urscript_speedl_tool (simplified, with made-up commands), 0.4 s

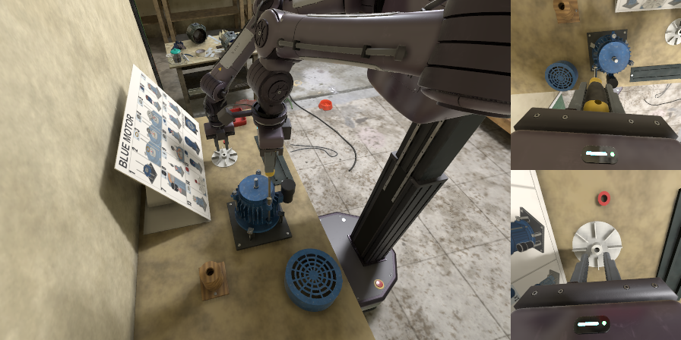R -159 756 795, 0 100 -1, 97 1 23, 26. L 17 459 432, 0 100 0, -7 0 100, 32. Base. Camera 821, -2 75 66, 100 3 0

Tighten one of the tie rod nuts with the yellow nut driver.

right: speedl(in_tool([0.000, 0.001, -0.001, 0.00, 0.00, 0.00]), a=5)
right: rq_move(195)
left: speedl(in_tool([-0.001, 0.006, 0.011, -0.02, 0.00, 1.63]), a=5)
left: rq_move(255)
set_base([0.000, 0.000, 0.000])
